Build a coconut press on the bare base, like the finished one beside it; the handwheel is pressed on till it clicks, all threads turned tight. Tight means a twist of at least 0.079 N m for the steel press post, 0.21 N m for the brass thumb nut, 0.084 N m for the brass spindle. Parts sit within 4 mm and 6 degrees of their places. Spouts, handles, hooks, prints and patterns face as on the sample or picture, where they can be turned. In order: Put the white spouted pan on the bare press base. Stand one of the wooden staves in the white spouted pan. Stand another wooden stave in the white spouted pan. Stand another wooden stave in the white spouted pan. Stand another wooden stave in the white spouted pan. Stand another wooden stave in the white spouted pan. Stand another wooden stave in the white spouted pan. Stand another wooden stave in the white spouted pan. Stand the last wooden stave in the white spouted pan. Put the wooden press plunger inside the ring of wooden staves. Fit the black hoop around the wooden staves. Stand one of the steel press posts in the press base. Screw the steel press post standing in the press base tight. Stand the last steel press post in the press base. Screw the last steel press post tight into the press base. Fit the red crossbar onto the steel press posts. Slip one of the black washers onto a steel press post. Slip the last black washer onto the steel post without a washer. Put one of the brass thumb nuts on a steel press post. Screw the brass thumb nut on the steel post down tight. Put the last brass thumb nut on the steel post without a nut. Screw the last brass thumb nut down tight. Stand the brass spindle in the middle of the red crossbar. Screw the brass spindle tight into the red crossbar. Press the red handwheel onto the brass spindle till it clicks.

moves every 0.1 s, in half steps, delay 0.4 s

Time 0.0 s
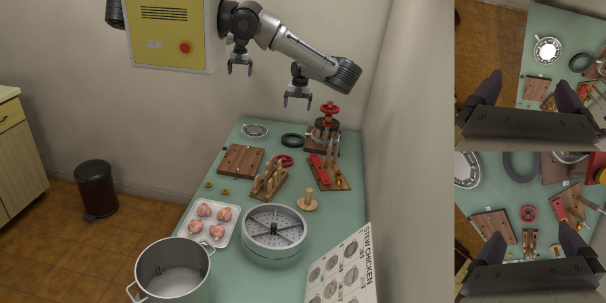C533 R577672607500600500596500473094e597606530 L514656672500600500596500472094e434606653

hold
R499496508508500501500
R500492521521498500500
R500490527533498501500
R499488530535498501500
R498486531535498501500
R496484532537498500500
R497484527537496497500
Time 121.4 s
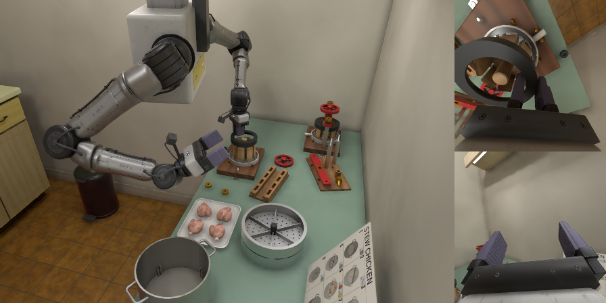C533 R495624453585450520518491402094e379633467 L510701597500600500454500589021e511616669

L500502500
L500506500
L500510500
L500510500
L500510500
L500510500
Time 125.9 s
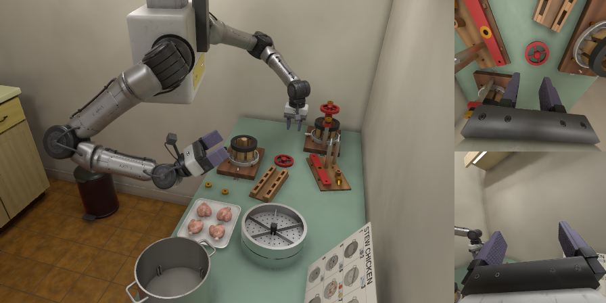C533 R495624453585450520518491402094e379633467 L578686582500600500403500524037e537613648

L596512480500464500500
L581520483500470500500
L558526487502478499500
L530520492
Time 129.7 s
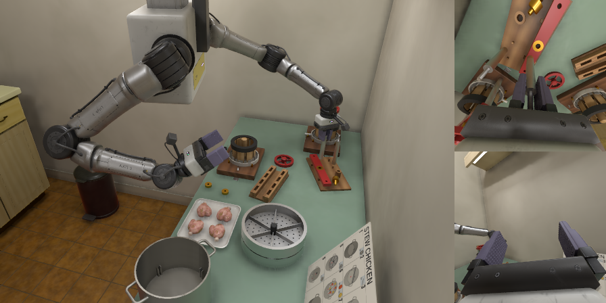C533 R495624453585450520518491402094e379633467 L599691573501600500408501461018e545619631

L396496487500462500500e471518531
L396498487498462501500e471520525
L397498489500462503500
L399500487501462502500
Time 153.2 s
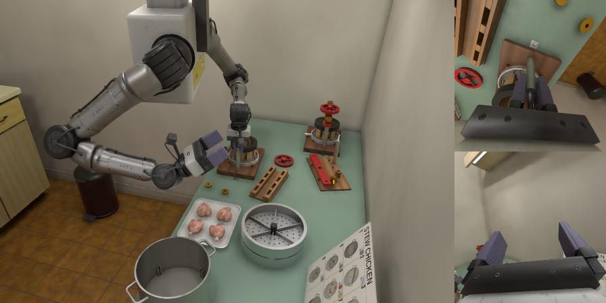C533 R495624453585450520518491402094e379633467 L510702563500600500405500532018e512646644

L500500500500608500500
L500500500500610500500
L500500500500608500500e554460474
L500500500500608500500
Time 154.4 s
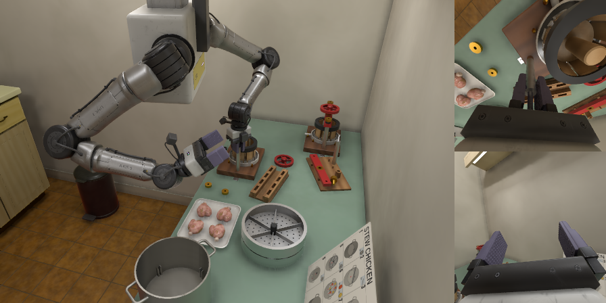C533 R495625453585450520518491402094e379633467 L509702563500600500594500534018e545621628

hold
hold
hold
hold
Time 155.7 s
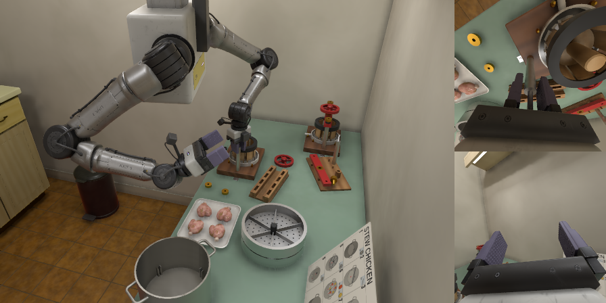C533 R495624453585451520518491402094e379632467 L510702563499600500563500578027e537628635

L500500500500394500500
L499500498500392500500
L499500498500392500500
L500500500500392500500
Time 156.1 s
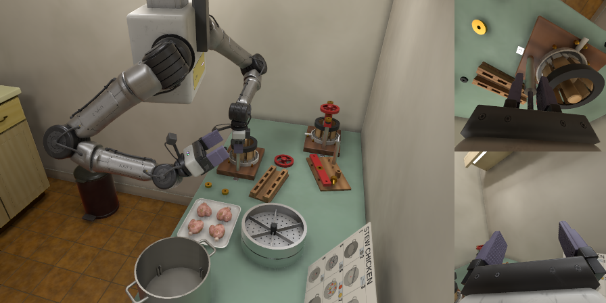C533 R495624453585450520518491402094e379632467 L510702563500600500486500599027e526637641

L500500500502394499500
L500500500502394499500
L499502498500392500500
L500502500499392498500
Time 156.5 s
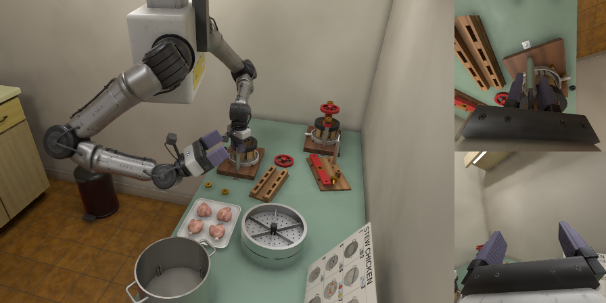C533 R495624453585450520518491402094e379633467 L510702563499600500418500557027e514645644

L500500500499392498500
L500500500500392500500
L500500500500392500500
L500500500502392499500
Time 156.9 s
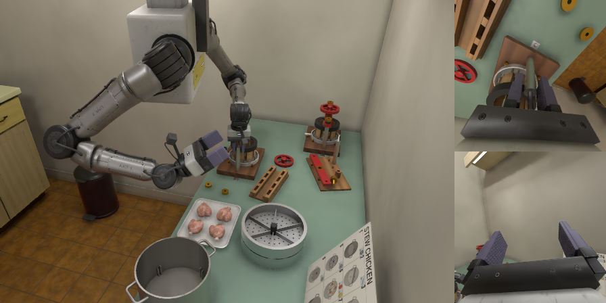C533 R495624453585450520518491402094e379633467 L510702563500600500402500479027e502652644

L499500498502394499500e442526482
L499500498500394500500
L500500500500398500473
L498500501500434500500
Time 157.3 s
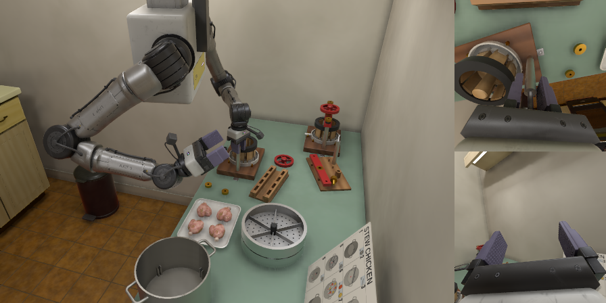C533 R495624453585450520518491402094e379633467 L510702563500600500450500414027e488658641

L500500500502472499500
hold
hold
hold
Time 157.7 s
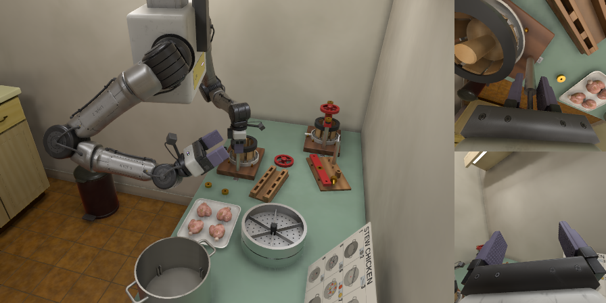C533 R495624453585451520518491402094e379632467 L509702563499600500516500401027e476663637

hold
hold
hold
L500500500500546500500
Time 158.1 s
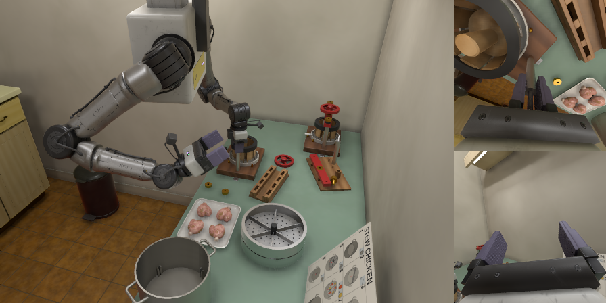C533 R495624453585450520518491402094e379632467 L510702563500600501519501402019e476663636

L500500500498592501500
L500500500500608500500
L500500500500610500500
L500500500500610500500e571470518
L500500500500608500500
L500500500500608500500
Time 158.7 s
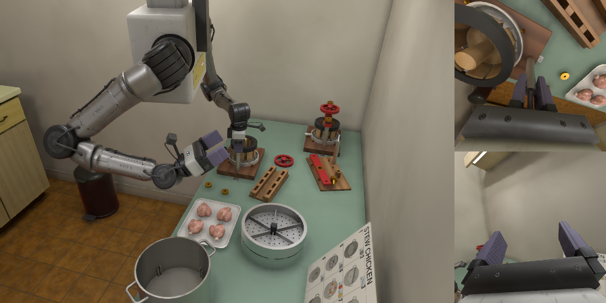C533 R495624453585450520518491402094e379632467 L510702563500600500475500403019e485659641

L500500500500608500500
L500500500500608500500
L500500500500610500500
L500500500500610500500
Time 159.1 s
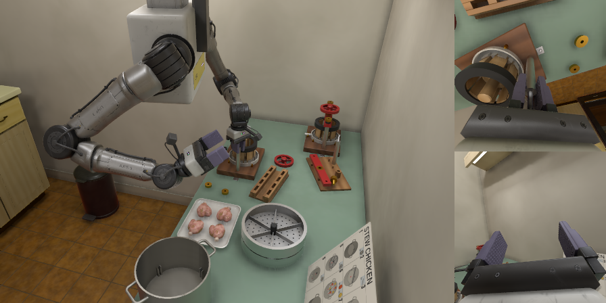C533 R495624453585450520518491402094e379633467 L510702563500600500412500453019e500653644

L500500500500608500500e557466493
L499500498500608500500
L500500500500604500500
L500500500500490500500
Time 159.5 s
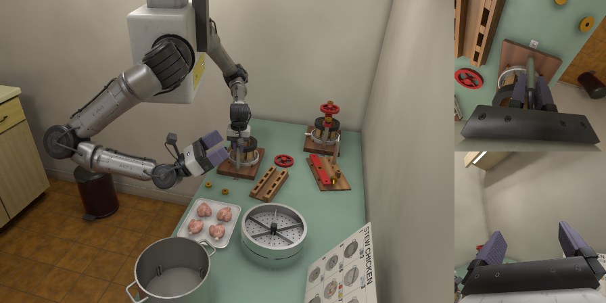C533 R495624453585450520518491402094e379633467 L510702563500600500406500534019e512646644

hold
hold
hold
hold
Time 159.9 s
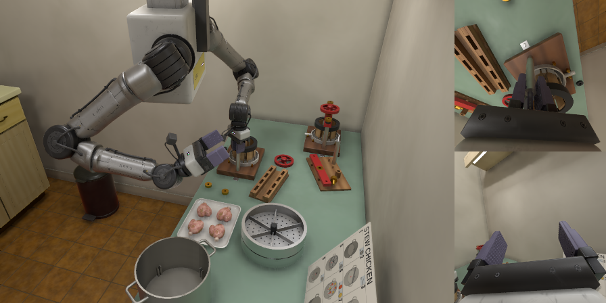C533 R495624453585450520518491402094e379633467 L510702563500600500450500586018e519642643

L500500500500518500500
L500500500500534500500
L500500500500532500500
L500500500500524500500
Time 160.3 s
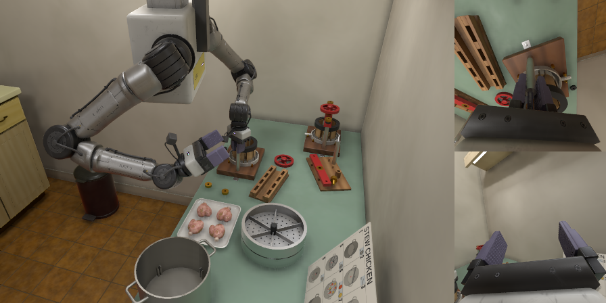C533 R495624453585450520518491402094e379633467 L510702563500600500432500573018e517643643

L500500500500518500500
L500500500500512500500
L500500500500506500500
hold
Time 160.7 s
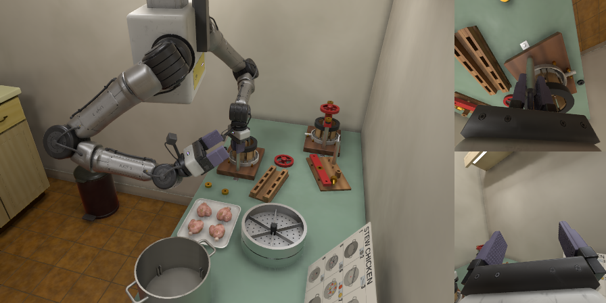C533 R495624453585450520518491402094e379633467 L510702563500600500447500585018e520641642

L500500500500502500500
hold
L500500500500500500510
hold
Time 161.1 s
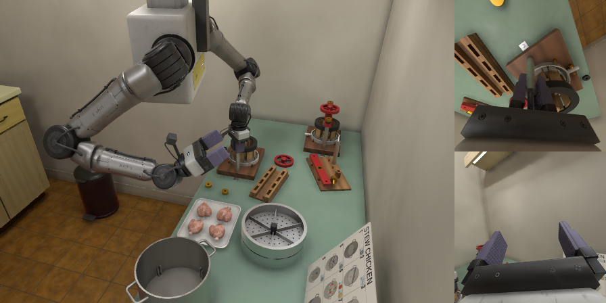C533 R495624453585450520518491402094e379633467 L510702563500600500453500589018e521641642

hold
hold
hold
hold
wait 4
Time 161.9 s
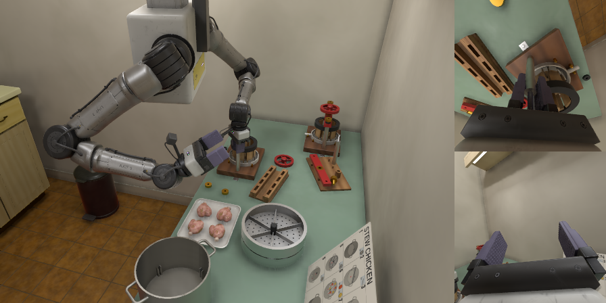C533 R495624453585450520518491402094e379633467 L510702563500600500454500589028e521641642

hold
L500498500500494500500
L500498500500462500500
L500500500500428500500
L497500500500412500500
L500500500500408500500
L500500500500410500500
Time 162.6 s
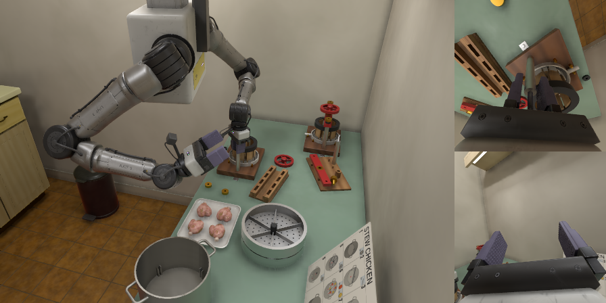C533 R495624453585450520518491402094e379633467 L510702563500600500449500586028e519642643

L500500500500410500500e460522503
L500500500500408500500
L500500500500408500500
L497502500500410500500
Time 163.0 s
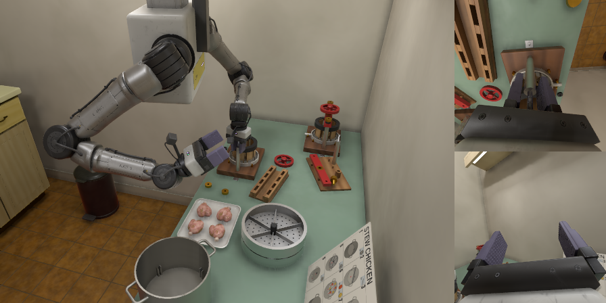C533 R495624453585450520518491402094e379633467 L510702563500600500407500536028e509647644

L500500500500416500473
L500500500500444500500
L500500500502474499500
hold
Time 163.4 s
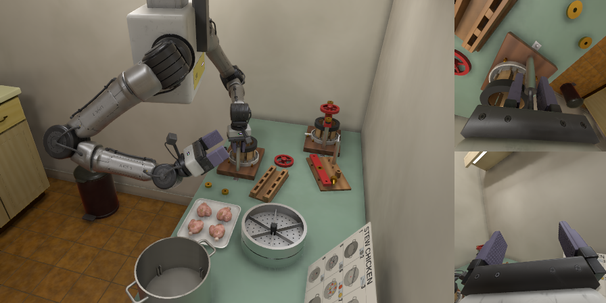C533 R495625453585450520518491402094e379632467 L509702563499600500405499468028e499653644

hold
hold
hold
L500500500500544500500
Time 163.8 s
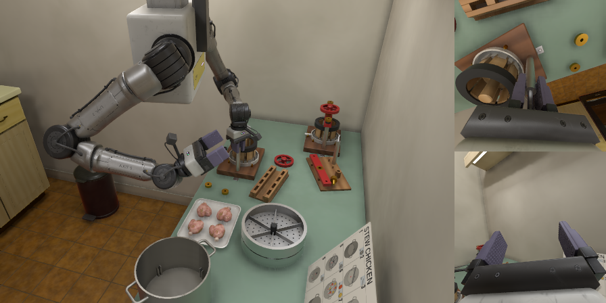C533 R495624453585450520518491402094e379632467 L509702563500600500423500437019e495655643

L502500499500588500500
L502500499500604500500
L499500498500604500500
L500500500500468500500
hold
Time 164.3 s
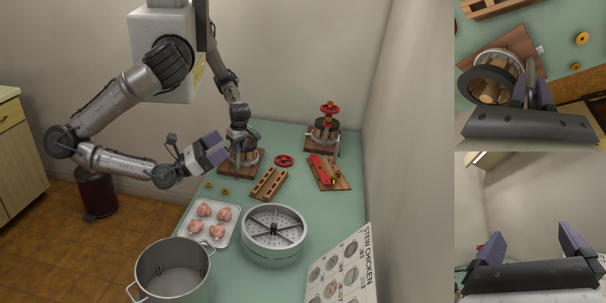C533 R495624453585450520518491402094e379632467 L509702563500600500410500456018e500652644

hold
hold
hold
L500500500500518500500
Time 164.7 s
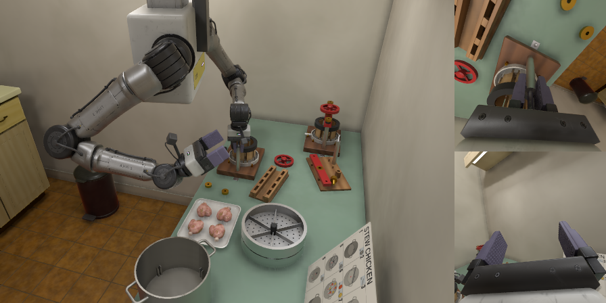C533 R495625453585450520518491402094e379633467 L510702563500600500404500473019e501652644

L500500500500534500500
L500500500500532500500
L500500500500524500500
L500500500500518500500
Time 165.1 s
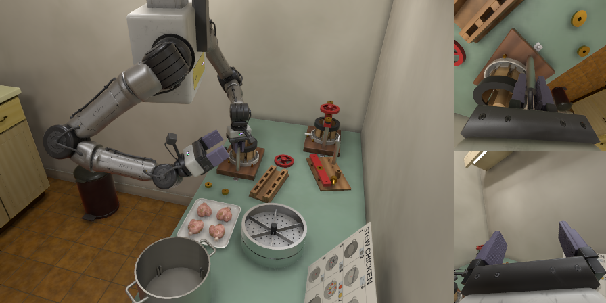C533 R495624453585450520518491402094e379632467 L510702563500600500404500471019e501652644

L500500500500512500500
L500500500500508500500
hold
hold
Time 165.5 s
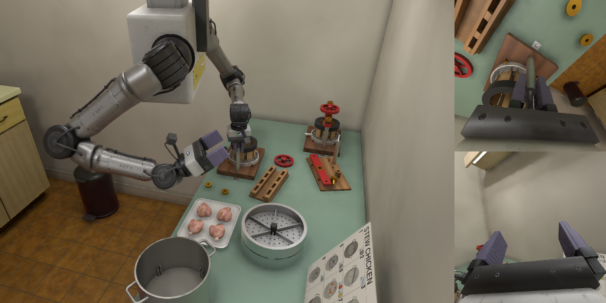C533 R495624453585450520518491402094e379633467 L510702563500600500400500493019e504650644

L500500500500526500500
L500500500500552500500
L500500500500562500500
L500500500500566500500
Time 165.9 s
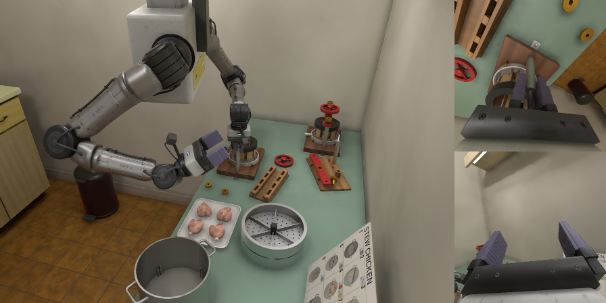C533 R495624453585450520518491402094e379633467 L510702563500600500400500497019e505650644

L500500500500582500500
L500500500500600500500
L500500500500476500500
hold
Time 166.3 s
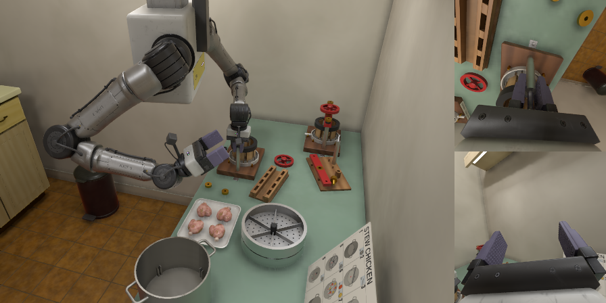C533 R495624453585450520518491402094e379632467 L510702563500600500406500534018e511647644

hold
hold
hold
L500500500500516500500
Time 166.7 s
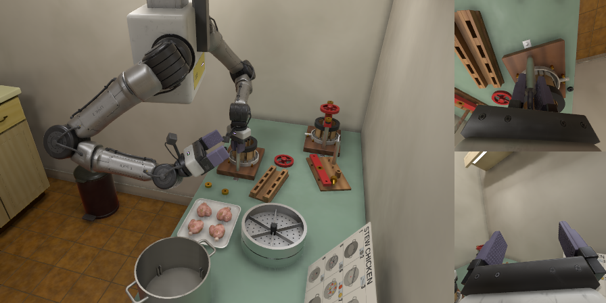C533 R495625453585450520518491402094e379633467 L510702563500600500412500547019e511646644

L500500500500532500500
L500500500500532500500
L500500500500526500500
L500500500500518500500
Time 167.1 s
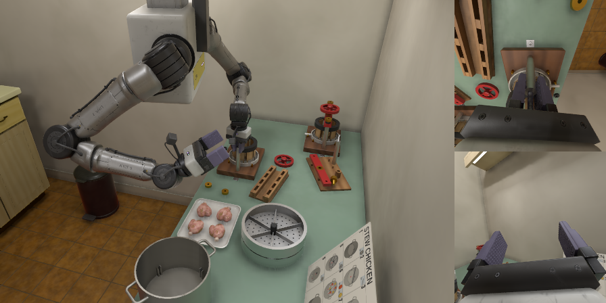C533 R495624453585450520518491402094e379632467 L510702563500600500412500547019e512646644

L500500500500512500500
hold
hold
L500500500500502500510
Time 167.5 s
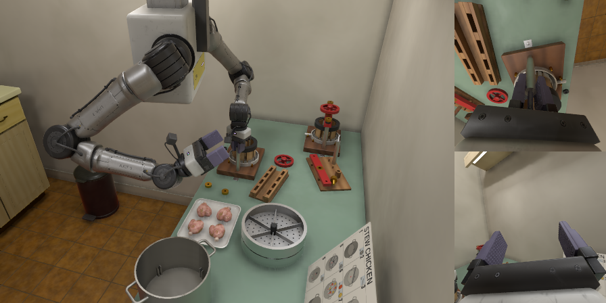C533 R495624453585450520518491402094e379633467 L510702563500600500424500565019e515644643

L500500500500502500509
hold
hold
hold
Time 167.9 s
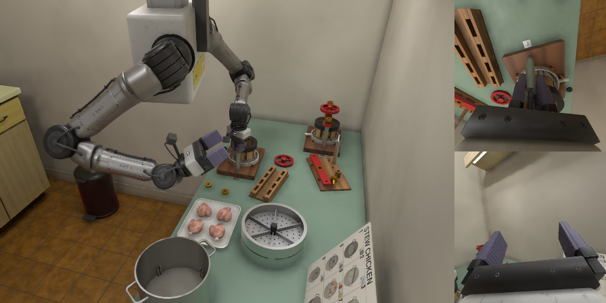C533 R495624453585450520518491402094e379633467 L510702563500600500426500567019e515644643

hold
hold
hold
L500500500500458500500
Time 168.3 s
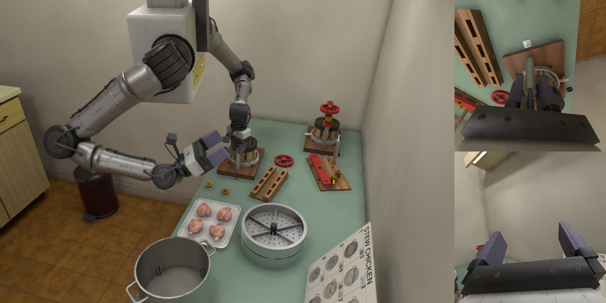C533 R495624453585450520518491402094e379632467 L510702563500600500427500568028e515644643

L500500500500416500500
L497500500500402500500
L500500500500408500473
L500500500500440500500
L500500500500474500500
hold
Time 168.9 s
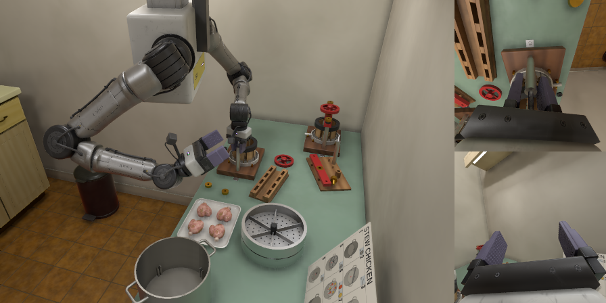C533 R495624453585451520518491402094e379632467 L509702563500600500406500534028e508648644

L500500500
hold
hold
hold
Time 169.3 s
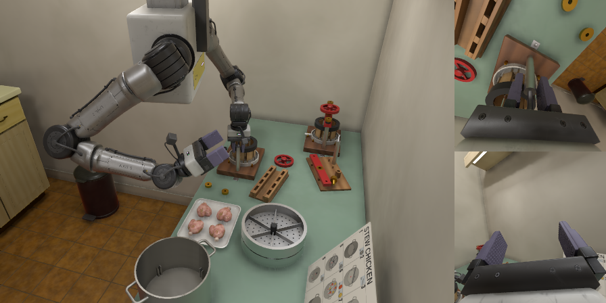C533 R495624453585450520518491402094e379632467 L510702563500600500400500496024e504651644

hold
L500500500500544500500
L500500500500586500500e550472499
L500500500500586500500
L500500500500568500500
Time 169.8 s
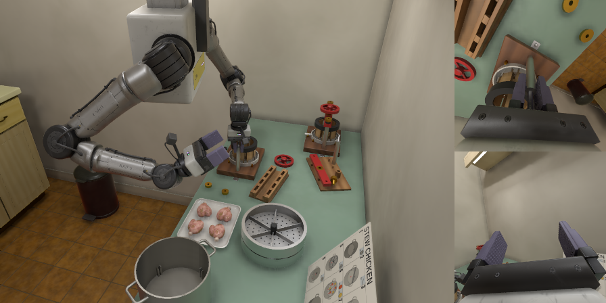C533 R495624453585450520518491402094e379632467 L510702563500600500400500496019e504651644

L500500500500560500500
L500500500500560500500
L500500500500546500500
L500500500500530500500
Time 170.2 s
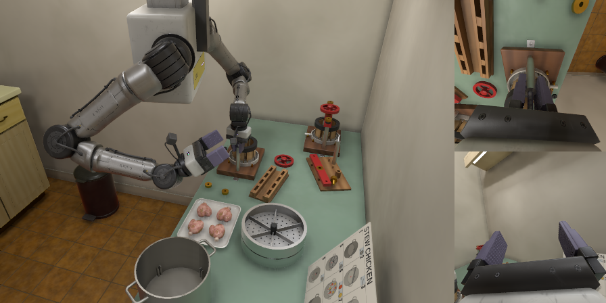C533 R495625453585450520518491402094e379632467 L510702563500600500414500550019e512646644

L500500500500522500500
L500500500500522500500
L500500500500522500500
L500500500500522500500
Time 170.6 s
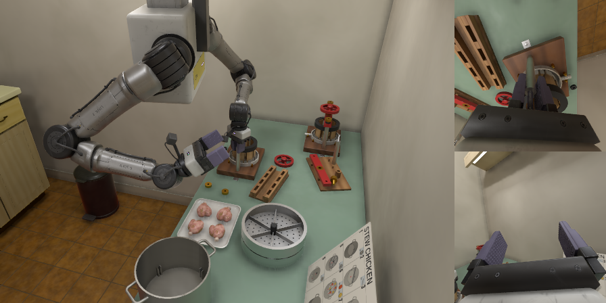C533 R495624453585450520518491402094e379632467 L510702563500600500435500576019e517643643

L500500500500536500500
L500500500500552500500
L500500500501556502500
L500500500501560502500
